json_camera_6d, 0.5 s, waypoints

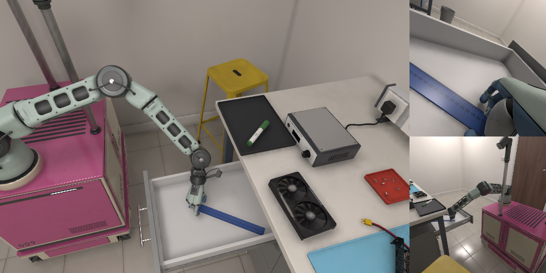R -13 292 1071, 19 74 64, -39 66 -65, 30, tips 13 10 91, 13 69 91, 5 36 62, -8 34 55, -18 33 50. Camera 972, 0 -70 -71
{"arm": {"position": [-0.013, 0.292, 1.071], "rotation": [0.902, 0.127, -0.412, -0.388, 0.657, -0.646], "gripper": 0.030, "thumb": [0.013, 0.010, 0.091], "index": [0.013, 0.069, 0.091], "middle": [0.005, 0.036, 0.062], "ring": [-0.008, 0.034, 0.055], "little": [-0.018, 0.033, 0.050]}}

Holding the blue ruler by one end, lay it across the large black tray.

{"arm": {"position": [-0.013, 0.297, 1.077], "rotation": [0.902, 0.126, -0.412, -0.387, 0.658, -0.646], "gripper": 0.029, "thumb": [0.013, 0.013, 0.091], "index": [0.012, 0.066, 0.091], "middle": [0.005, 0.036, 0.062], "ring": [-0.008, 0.034, 0.056], "little": [-0.018, 0.033, 0.050]}}
